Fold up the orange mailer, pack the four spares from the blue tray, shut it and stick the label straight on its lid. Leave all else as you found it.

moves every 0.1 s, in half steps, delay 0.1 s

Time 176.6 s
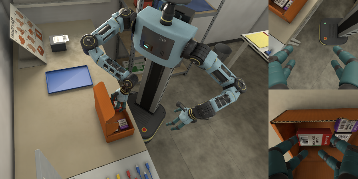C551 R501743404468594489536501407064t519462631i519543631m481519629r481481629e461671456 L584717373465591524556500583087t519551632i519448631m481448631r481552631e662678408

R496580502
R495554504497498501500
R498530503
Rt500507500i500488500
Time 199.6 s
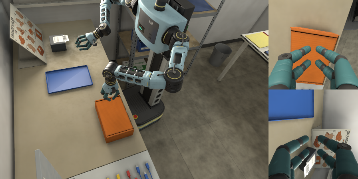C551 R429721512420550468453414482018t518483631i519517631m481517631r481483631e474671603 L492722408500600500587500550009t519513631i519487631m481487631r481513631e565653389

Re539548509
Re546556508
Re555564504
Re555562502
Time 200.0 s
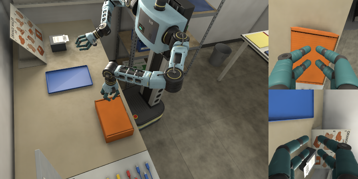C551 R429720512420550468453414482018t518483631i519517631m481517631r481483631e480678605 L492722408500600500587500550009t519513631i519487631m481487631r481513631e565653389

hold
hold
hold
hold
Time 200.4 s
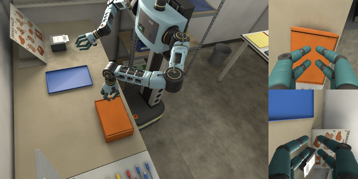C551 R429720513420550468453414482018t518483631i519517631m481517631r481483631e486685605 L492722408500600500587500550009t519513631i519487631m481487631r481513631e565653389

hold
R490498545
R476496588
R470494607
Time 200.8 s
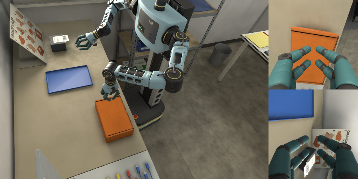C551 R429720514419550469453413482018t518483631i519517631m481517631r481483631e486683606 L492722408500600500587500550009t519513631i519487631m481487631r481513631e565653389

R472494599e423256497
R473494593
R468492606
R462488624
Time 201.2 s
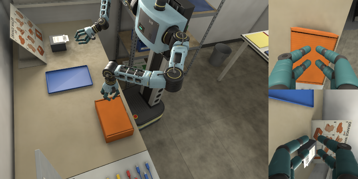C551 R424720530420550467454413482018t518483631i519517631m481517631r481483631e476648609 L492722409500600500587500550009t519513631i519487631m481487631r481513631e565653389

R462488637e516382472
R461490642e523414484
R461492642e527440493
R465492623e529466505
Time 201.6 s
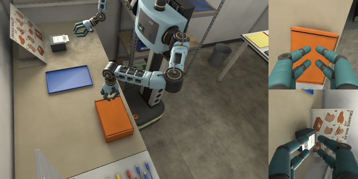C551 R418719550420550467454413482018t518483631i519517631m481517631r481483631e477625604 L492722408500600500587500550009t519513631i519487631m481487631r481513631e565653389

R478494582e523484509
hold
hold
hold
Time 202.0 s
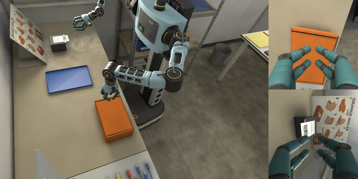C551 R413718566420550468453413482018t518483631i519517631m481517631r481483631e481621605 L492722408500600500587500550009t519513631i519487631m481487631r481513631e565653389

hold
R491534495495500516500
R479570488490500529500
R470598485485502538500
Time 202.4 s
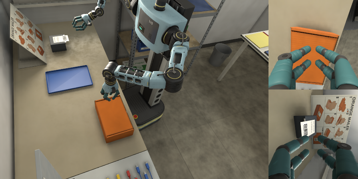C551 R413719566419549468455413482018t518483631i519517631m481517631r481483631e480623605 L492722408500600500587500550009t519513631i519487631m481487631r481513631e565653389

R468604484484502539500
R464594482487502534500
R463580481491500527500
R461552480
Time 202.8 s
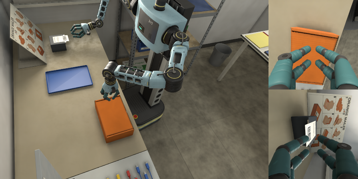C551 R406736563410526465476403490018t518483631i519517631m481517631r481483631e481659612 L492722409500600500587500550009t519513631i519487631m481487631r481513631e565653389

R462528482498500508500
R463510483
R467502485
R478500490
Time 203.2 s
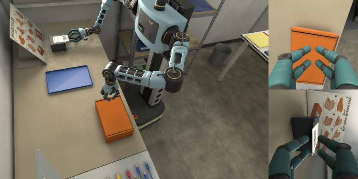C551 R400741560409521464481402492018t518483631i519517631m481517631r481483631e482667611 L492722408500600500587500550009t519513631i519487631m481487631r481513631e565653389

hold
hold
hold
Rt500504500i500495500m500495500r500505500
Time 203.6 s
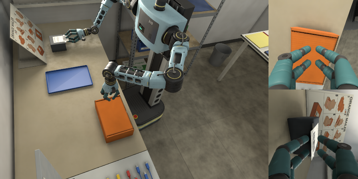C551 R397741559409521464481402492018t518483631i519517631m481517631r481483631e482669610 L492722408500600500587500550009t519513631i519487631m481487631r481513631e565653389

hold
Rt500504500i500495500m500495500r500506500
Rt500504500i500495500m500495500r500506500
Rt500504500i500495500m500495500r500505500
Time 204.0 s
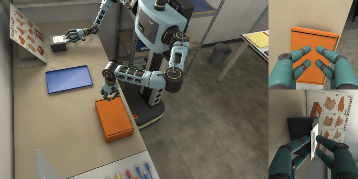C551 R397741559409521464481402492009t518487631i519513631m481513631r481488631e482669610 L492722408500600500587500550009t519513631i519487631m481487631r481513631e565653389

Rt500504500i500495500m500495500r500506500
Rt500504500i500495500m500495500r500506500
Rt500504500i500495500m500495500
Rt500504500m500499500
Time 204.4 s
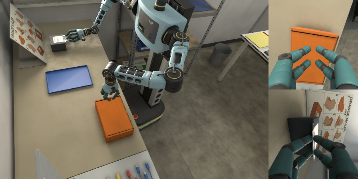C551 R397741559409521465481402492000t518492631i519507632m481508632r481493632e482669610 L492722408500600500587500550009t519513631i519487631m481487631r481513631e565653389

Rt500504498i500492496m500491496r500509496
R500500500t500512493i500479487m500479487r500522487
Rt500520487i500468477m500468477r500532477
Rt500521487i500467476m500466476r500534475
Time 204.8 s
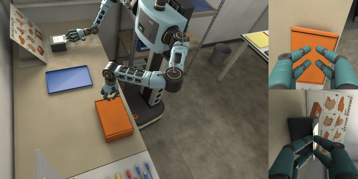C551 R397741559409521465481402492000t518494630i519506631m481506631r481494631e482669610 L492722408500600500587500550009t519513631i519487631m481487631r481513631e565653389

Rm500468477
Rt500519488r500532476
R504488500500500500500
R508470502499500502500
